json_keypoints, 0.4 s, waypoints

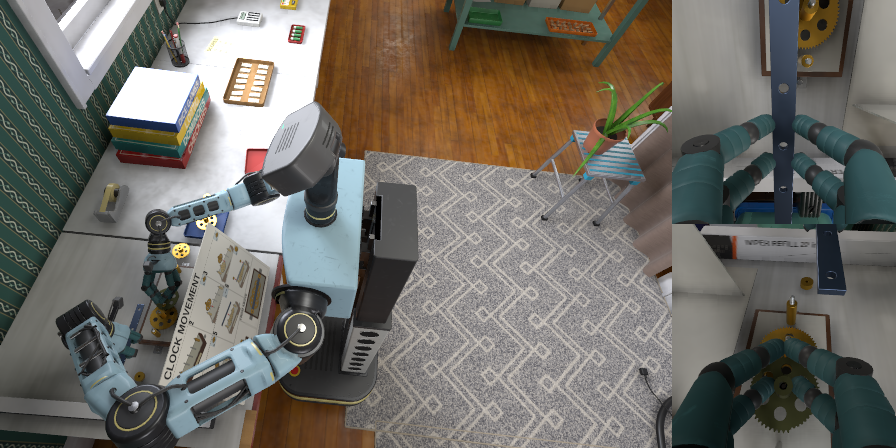R 523 76 95, -9 76 -65, 99 12 0, 0, tips 18 -6 131, 19 7 131, -19 13 131, -19 -15 131. L 547 234 146, 0 -1 -100, -100 -2 0, 12, tips 18 14 131, 19 -14 130, -19 -14 130, -19 14 131. Base. Camera 59 430 1166, -1 -53 -85, -99 -9 7
{"right": {"points": [533.6, -14.9, 172.6, 512.6, 74.6, 94.9, 532.5, 77.0, 94.8], "thumb": [18.3, -6.0, 130.6], "index": [18.6, 6.9, 130.6], "middle": [-18.6, 12.9, 131.3], "ring": [-18.6, -14.9, 130.8]}, "left": {"points": [546.5, 234.7, 266.1, 530.9, 233.7, 146.1, 562.7, 234.2, 146.2], "thumb": [18.4, 13.6, 130.5], "index": [18.6, -14.4, 130.2], "middle": [-18.6, -14.3, 130.5], "ring": [-18.6, 13.7, 130.5]}, "base": [0.0, 0.0, 0.000]}

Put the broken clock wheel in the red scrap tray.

{"right": {"points": [532.1, -18.5, 225.4, 511.6, 71.1, 147.5, 531.5, 73.2, 147.3], "thumb": [18.3, -2.9, 129.4], "index": [18.6, 2.8, 128.8], "middle": [-18.6, 6.8, 129.1], "ring": [-18.6, -9.4, 128.8]}, "left": {"points": [546.2, 234.4, 267.0, 536.3, 233.6, 147.0, 556.7, 233.9, 147.1], "thumb": [18.4, -1.5, 124.3], "index": [20.6, 10.6, 117.2], "middle": [-16.6, 10.7, 117.5], "ring": [-16.6, -10.3, 117.6]}, "base": [0.2, 0.0, 0.000]}
